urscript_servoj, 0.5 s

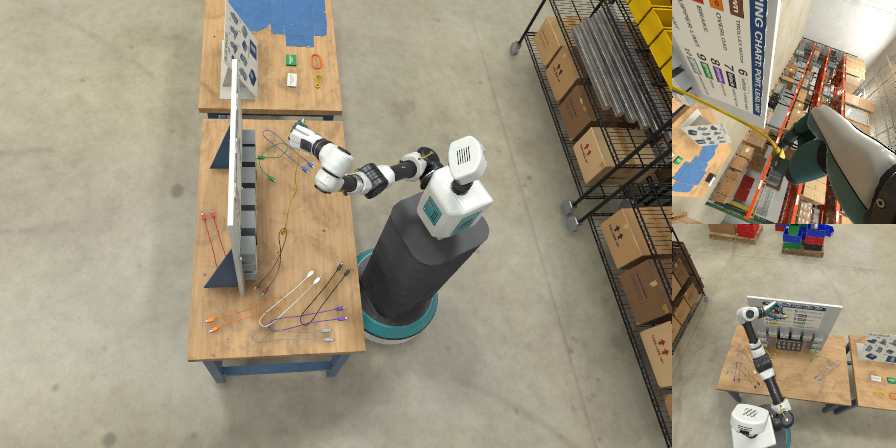R joints 110 -9 31 -74 -104 -33, 505 -309 762, -43 -82 -39, 89 -46 0, 2, tips 17 34 124, 17 58 126, 7 45 63, -10 43 56, -22 42 51. Torso joints 359. Base. Camera 972 517 1968, -30 -35 -88, -88 45 12
servoj([1.9284, -0.1635, 0.5392, -1.2880, -1.8170, -0.5829])
rq_move(249)
set_thumb([0.017, 0.034, 0.124])
set_index([0.017, 0.058, 0.126])
set_middle([0.007, 0.045, 0.063])
set_ring([-0.010, 0.043, 0.056])
set_little([-0.022, 0.042, 0.051])
set_torso([0.359])
set_base([0.000, 0.000, 0.0000])

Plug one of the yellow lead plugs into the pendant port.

servoj([1.9280, -0.1645, 0.5421, -1.2884, -1.8180, -0.5839])
rq_move(254)
set_thumb([0.019, 0.058, 0.114])
set_index([0.020, 0.033, 0.114])
set_ring([-0.010, 0.044, 0.055])
set_base([0.000, 0.000, -0.0001])
